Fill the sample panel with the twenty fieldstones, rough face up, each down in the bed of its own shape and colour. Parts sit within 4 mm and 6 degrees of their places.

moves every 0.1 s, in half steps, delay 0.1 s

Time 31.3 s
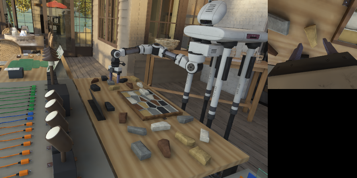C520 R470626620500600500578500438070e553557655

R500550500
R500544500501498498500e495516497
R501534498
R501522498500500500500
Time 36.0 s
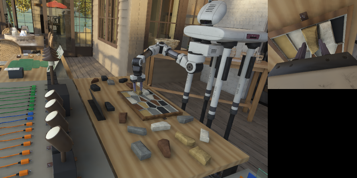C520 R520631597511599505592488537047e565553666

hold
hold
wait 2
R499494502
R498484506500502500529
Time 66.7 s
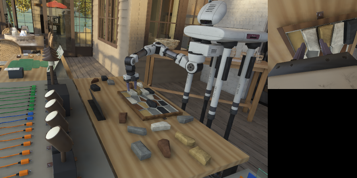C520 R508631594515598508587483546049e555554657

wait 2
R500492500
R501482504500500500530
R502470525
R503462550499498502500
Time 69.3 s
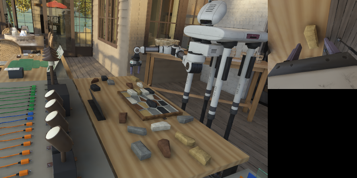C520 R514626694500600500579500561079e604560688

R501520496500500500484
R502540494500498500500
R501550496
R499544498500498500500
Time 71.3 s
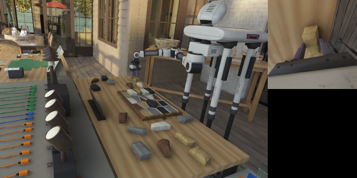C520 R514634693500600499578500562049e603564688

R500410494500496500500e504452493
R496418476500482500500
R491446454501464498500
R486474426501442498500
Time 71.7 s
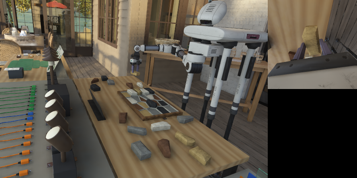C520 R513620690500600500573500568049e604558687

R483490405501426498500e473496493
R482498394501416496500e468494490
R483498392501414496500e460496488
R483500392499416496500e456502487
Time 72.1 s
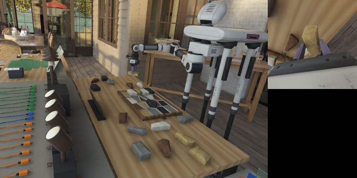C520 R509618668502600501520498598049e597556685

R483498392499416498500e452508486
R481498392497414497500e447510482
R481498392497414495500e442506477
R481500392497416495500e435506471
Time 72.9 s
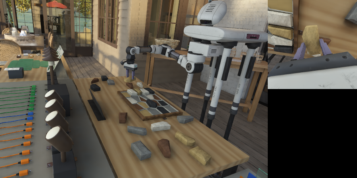C520 R502618623506600502414504552049e572560674

R481498392497416495500e429510446
R483502392497416495500e432510443
R483506392495416497500e435512440
R484510401495420497500e439514439
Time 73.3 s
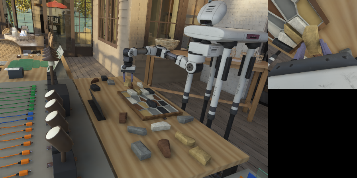C520 R499619604508600504400508501049e561561666

R485512414495430497500e449516443
R491508440497452497500e467510460
R494504467499474498500
R497498489498490499500
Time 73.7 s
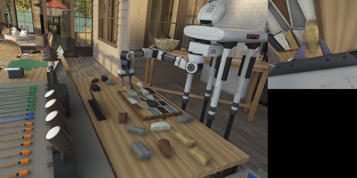C520 R496621588509600504409510459049e551564655

R499498496
hold
R502498501
R501500502
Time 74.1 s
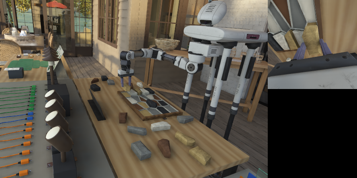C520 R496621587509600504410509457049e550564653

R502516501501498498500
R502532499
R503540497
R502536499500498500500
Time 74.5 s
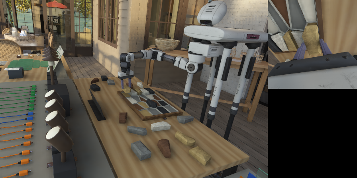C520 R496627587510599504411510456049e549568653

R500530500
R500524500e501506502
R500516500
R500510500500500500510
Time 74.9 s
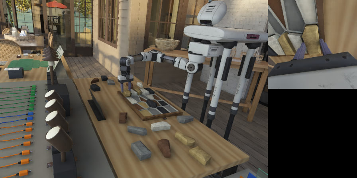C520 R496632587510599504411510455049e549570654

R500504500500500500503
R500498500500500500508
R500486500
R500474500
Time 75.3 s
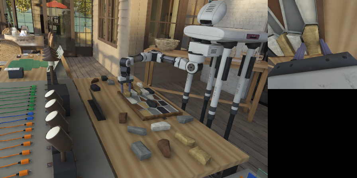C520 R496632587509599504411510455057e549570654

R500480500
hold
hold
hold
hold
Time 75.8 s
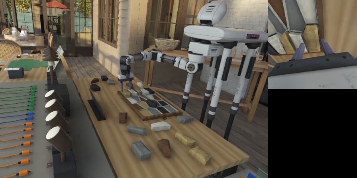C520 R496630587509599504411510455057e549569653

R499492502
R498484506500500500531
R488472522499502502500
R476464545499504502500e514480516
R457468578499508504500e521480524
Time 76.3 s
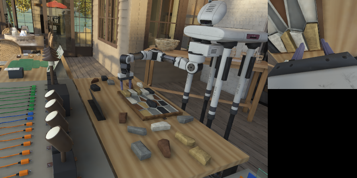C520 R495626590509600504411509456057e551567655

R444478603499510504500e522488526
R436488620499512504500e522498526
R432494625498512506500e517502521
R432500625500512506500e513502514
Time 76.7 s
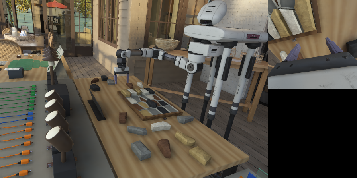C520 R485622608507600502408507461088e554565659

R433502623500510506500e505508505
R433504623500510506500e497512497
R433510621498512506500e487512486
R437516614498510506500e477510476
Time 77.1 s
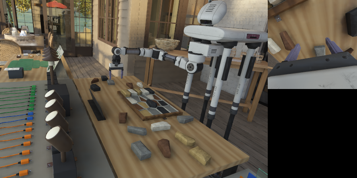C520 R471622633503600501405504469088e555567661

R445516601500508506500
R461512570501506504500
R478508538
R489504512501502502500
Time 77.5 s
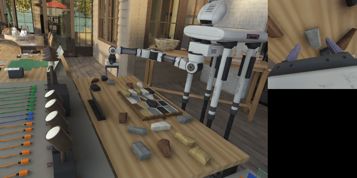C520 R460625654501600500403501475088e550569655

R495502503
hold
hold
R501524498500498500484
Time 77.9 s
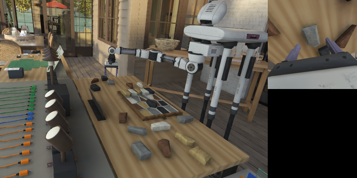C520 R459625656500600500403500476088e549570654

R502548499499496498500
R504560499
R502552499500498500500
R500538500
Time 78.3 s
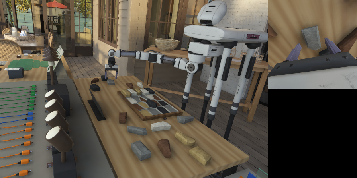C520 R459633656501600499403501474075e549574654

R500526500
hold
R500504500
hold
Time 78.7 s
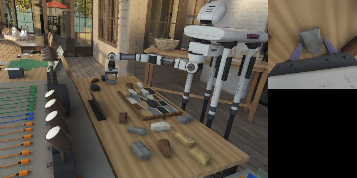C520 R460639655500600500404500474072e550577654

R500500500500500500474
hold
hold
hold
hold
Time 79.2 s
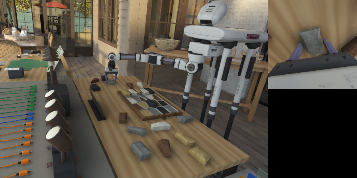C520 R459639655500600500404500474058e550577654

hold
hold
hold
R500484500e498486499
R500464500e502476501
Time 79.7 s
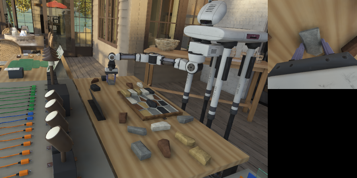C520 R460639655501600500404500474057e550577655

R501432498e502462501
R506414493e503456503
R517420473
R532446448500498500500
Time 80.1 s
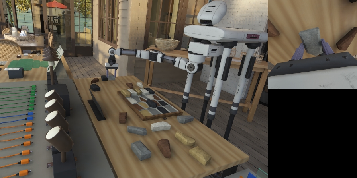C520 R461624653500600500403500474057e551569656

R553474417500496500500
R569490392e538490543
R577500379498496499500e531488533
R580502376499496498500e525494523
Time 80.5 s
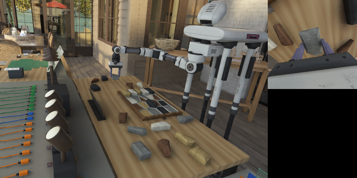C520 R472621636500600501404500472057e557567663

R580502376499496498500e513494512
R580500374498496499500e503494503
R578500376498496499500e495494495
R578498374500496500500e484498483
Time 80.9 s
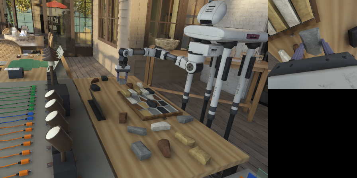C520 R488621611500600500405500469057e560565666

R578498374501496498500e477492476
R578500374498496499500e471492468
R578500376498496499500e465496460
R580500374498496499500e459496450
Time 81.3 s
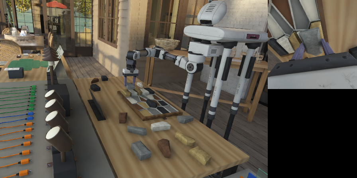C520 R504621586499600500406500466057e556563661

R580498374501496498500e454492438
R580498376500496500500e451490425
R578498376500496500500e451492419
R578498376498496499500e452492407
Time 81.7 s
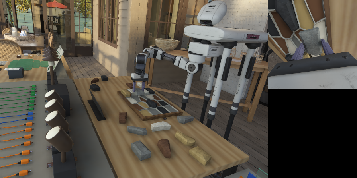C520 R522621557499600501407500464057e545562645

R578502376498494499500e454494397
R577506379e460496392
R573510387500496500500e467498390
R565512399e475502398
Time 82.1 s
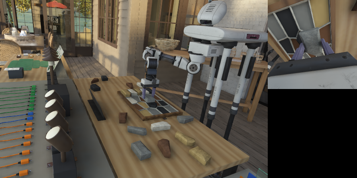C520 R536622535500600500408500461057e538561628

R545508429498498499500e486502428
R525504461498498499500
R509500488
hold
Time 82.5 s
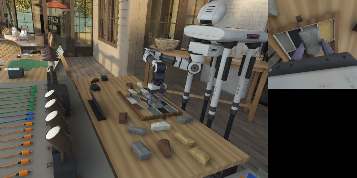C520 R544624523500600500409500459057e534561613

hold
hold
hold
R500516500
R502532501501498498500
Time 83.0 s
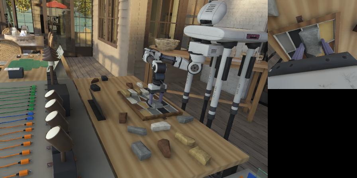C520 R545625523500600500409500460057e534562612

R504542501
R501538502
R500530500
R500522500e499508496
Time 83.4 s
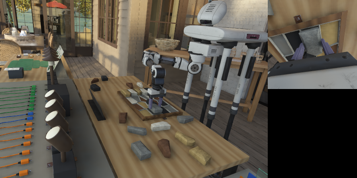C520 R545633523501600500409501459057e533567612

R500514500e500498500
R499510502500500500510
R499506502500500500505
hold
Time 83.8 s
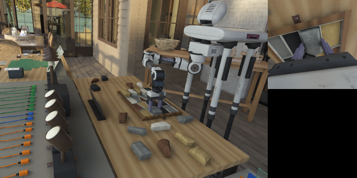C520 R545636523501600500409501459057e533567612

hold
R500498500
R500486500
R500476500500500500504
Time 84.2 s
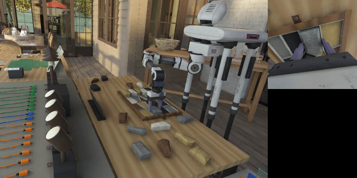C520 R545635523501600500409501459062e533567612

R500480500
hold
hold
hold
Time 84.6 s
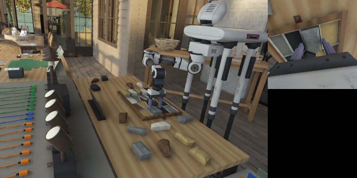C520 R545632523501600500409501459066e533566612

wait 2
R500490500
R499480496500500500510
R494462476500504500500
R488452451500508500500
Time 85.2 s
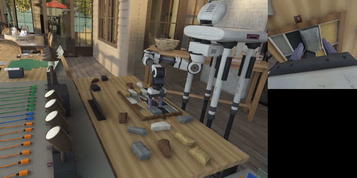C520 R545630522501600500409501459066e533565612

R478456418500514500500e499478423
R470470391500518500500e502484395
R464486375499522502500e508494380
R465496371499522502500e516506376
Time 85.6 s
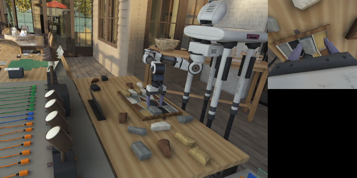C520 R540622504501600501405501469076e534561591

R464504369499522502500e525514370
R466510369498522501500e535514373
R467516380498522501500
R469518395498520501500
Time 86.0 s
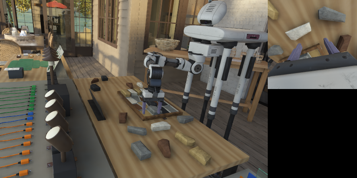C520 R532623477501600501401501484076e540564564

R478514426499514502500
R488510460
R494504484
hold
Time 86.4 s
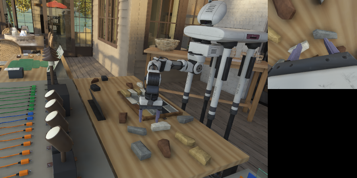C520 R529625464500600501400500492076e546567552

hold
hold
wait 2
R498500499
hold
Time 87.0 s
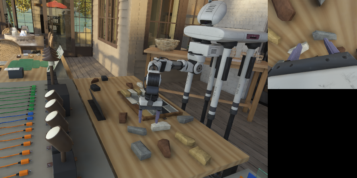C520 R528626464500600500400500492076e546567552

hold
R499500502
hold
hold
B499504500
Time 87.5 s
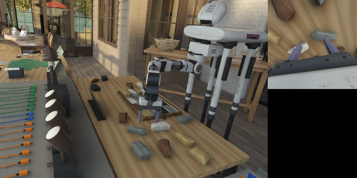C520 R528626464500600500400500492076e546567553

B499511500
B498519499
B498526499
B498532499
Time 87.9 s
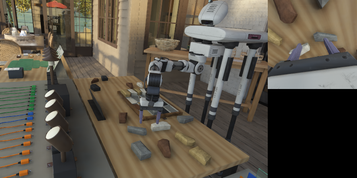C520 R530625461500600500400500492076e548567549

B497537500
B497540500
B497541499
B497540499
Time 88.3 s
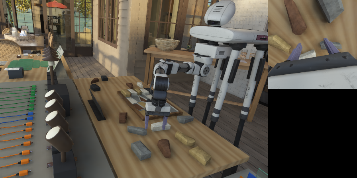C520 R538626446500600500400500492076e557567533

B497538499
B497534499
B498528499
B498521500
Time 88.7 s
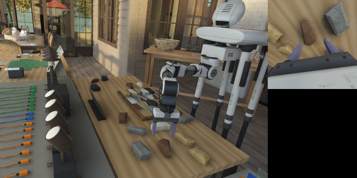C520 R545626433500600501400500493076e564567521

B499513500
hold
hold
hold
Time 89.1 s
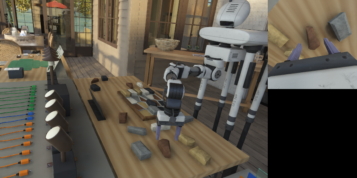C520 R547626429500600501400500493076e565567518

R501520502500498500484 B500501500
R503540503500496500500
R501552504
R499546502
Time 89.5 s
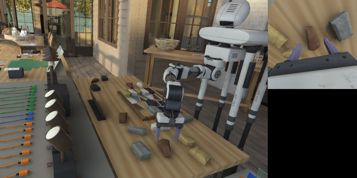C520 R547631430500600501400500491069e565570518

R499532502
R500522500
R500510500
hold
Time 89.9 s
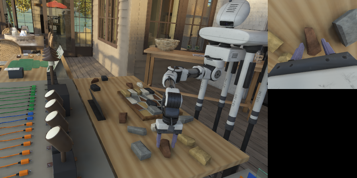C520 R547637430500600500400500491060e564573519

hold
R500500500500500500474
hold
hold
hold
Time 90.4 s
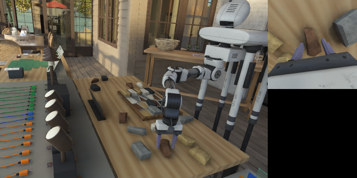C520 R547637430500600500400500491048e564573519

hold
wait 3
R500484500
R499464502e500474500
R499430502
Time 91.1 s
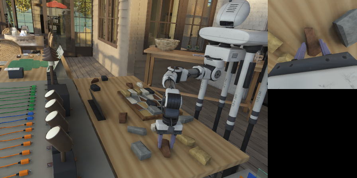C520 R547636430500600500400500491046e564571519

R500408508500498500500
R502418532500496500500
R502446563501496502500
R501474599501494502500e456472604
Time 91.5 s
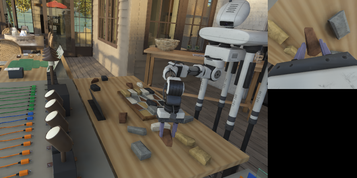C520 R547620434499600500401499489046e561564526

R503490625499490502500e453478632
R503498641499488502500e459486649
R504500646501488502500e473490646
R503500647501488502500e487488647
